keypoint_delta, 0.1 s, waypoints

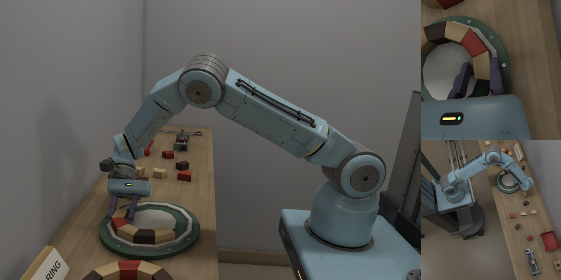R -201 428 721, 1 64 -77, -100 0 -1, 36. Camera 1315, 2 29 96, 100 -8 0

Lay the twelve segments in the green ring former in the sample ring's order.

R500495500
